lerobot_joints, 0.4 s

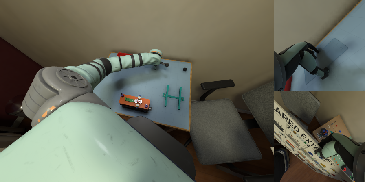R joints 109 132 -80 109 156 -138 108, 253 -519 422, -29 41 -87, 50 -71 -50, 0, tips 13 33 103, 18 42 105, 4 43 104. L joints 39 42 -43 84 40 -82 96, 565 287 7, 0 0 -100, -89 -46 0, 41, tips 13 -3 99, 12 -77 100, 5 -37 63. Torso joints 244. Base. Head 39 58. Camera 107 42 608, 30 33 -89, 63 -77 -8
{"right_j1.pos": 109.4, "right_j2.pos": 132.2, "right_j3.pos": -80.4, "right_j4.pos": 108.8, "right_j5.pos": 156.4, "right_j6.pos": -137.8, "right_j7.pos": 107.8, "right_grip.pos": 0, "right_thumb_x.pos": 12.7, "right_thumb_y.pos": 33.3, "right_thumb_z.pos": 103.5, "right_index_x.pos": 18.1, "right_index_y.pos": 42.4, "right_index_z.pos": 104.7, "right_middle_x.pos": 3.6, "right_middle_y.pos": 42.8, "right_middle_z.pos": 103.7, "left_j1.pos": 38.7, "left_j2.pos": 42.1, "left_j3.pos": -42.6, "left_j4.pos": 84.0, "left_j5.pos": 40.2, "left_j6.pos": -81.9, "left_j7.pos": 96.3, "left_grip.pos": 51, "left_thumb_x.pos": 12.9, "left_thumb_y.pos": -2.9, "left_thumb_z.pos": 98.6, "left_index_x.pos": 12.5, "left_index_y.pos": -76.7, "left_index_z.pos": 99.7, "left_middle_x.pos": 5.2, "left_middle_y.pos": -36.6, "left_middle_z.pos": 62.8, "t1.pos": 243.7, "forward.pos": 0.0, "left.pos": 0.0, "turn_left.pos": 0.0, "pan.pos": 39.2, "tilt.pos": 58.2}

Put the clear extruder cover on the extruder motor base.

{"right_j1.pos": 109.2, "right_j2.pos": 132.0, "right_j3.pos": -80.2, "right_j4.pos": 108.6, "right_j5.pos": 156.7, "right_j6.pos": -138.1, "right_j7.pos": 107.9, "right_grip.pos": 0, "right_thumb_x.pos": 19.6, "right_thumb_y.pos": 68.5, "right_thumb_z.pos": 80.3, "right_index_x.pos": 15.0, "right_index_y.pos": 20.9, "right_index_z.pos": 91.5, "right_middle_x.pos": 4.6, "right_middle_y.pos": 28.0, "right_middle_z.pos": 94.0, "left_j1.pos": 38.6, "left_j2.pos": 42.0, "left_j3.pos": -42.8, "left_j4.pos": 83.7, "left_j5.pos": 39.8, "left_j6.pos": -81.4, "left_j7.pos": 96.3, "left_grip.pos": 44, "left_thumb_x.pos": 12.8, "left_thumb_y.pos": -6.8, "left_thumb_z.pos": 92.5, "left_index_x.pos": 12.5, "left_index_y.pos": -71.7, "left_index_z.pos": 93.7, "left_middle_x.pos": 5.2, "left_middle_y.pos": -36.6, "left_middle_z.pos": 62.9, "t1.pos": 243.6, "forward.pos": 0.0, "left.pos": -0.2, "turn_left.pos": 0.0, "pan.pos": 39.2, "tilt.pos": 58.2}
